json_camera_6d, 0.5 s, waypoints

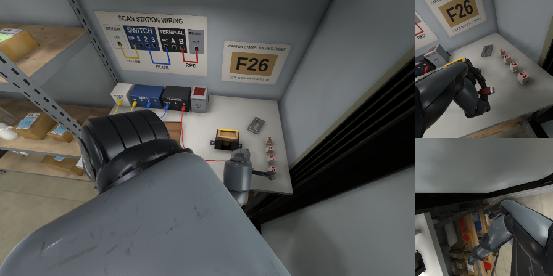R 240 452 460, -34 -60 72, 45 57 68, 96, tips 17 -13 122, 29 106 123, 6 107 125, -18 107 121. L 154 116 625, 27 57 78, -5 81 -58, 4, tips 17 -30 107, 25 -58 109, 6 -45 64, -14 -42 56. Base. Head 56 56. Camera 655, 0 -56 -83
{"right": {"position": [0.240, 0.452, 0.460], "rotation": [0.827, -0.557, -0.079, 0.451, 0.573, 0.685], "gripper": 0.096, "thumb": [0.017, -0.013, 0.122], "index": [0.029, 0.106, 0.123], "middle": [0.006, 0.107, 0.125], "ring": [-0.018, 0.107, 0.121]}, "left": {"position": [0.154, 0.116, 0.625], "rotation": [0.962, -0.121, -0.246, -0.047, 0.813, -0.581], "gripper": 0.004, "thumb": [0.017, -0.030, 0.107], "index": [0.025, -0.058, 0.109], "middle": [0.006, -0.045, 0.064], "ring": [-0.014, -0.042, 0.056]}, "base": [0.000, 0.000, 0.000], "head": [0.979, 0.972]}

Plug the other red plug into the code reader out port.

{"right": {"position": [0.240, 0.452, 0.461], "rotation": [0.827, -0.557, -0.079, 0.451, 0.573, 0.685], "gripper": 0.096, "thumb": [0.017, -0.013, 0.122], "index": [0.029, 0.106, 0.124], "middle": [0.006, 0.107, 0.125], "ring": [-0.018, 0.107, 0.121]}, "left": {"position": [0.145, 0.037, 0.622], "rotation": [0.890, -0.441, -0.117, 0.303, 0.763, -0.571], "gripper": 0.000, "thumb": [0.019, -0.040, 0.104], "index": [0.024, -0.049, 0.104], "middle": [0.006, -0.045, 0.063], "ring": [-0.013, -0.043, 0.056]}, "base": [0.000, 0.000, 0.000], "head": [0.978, 0.971]}
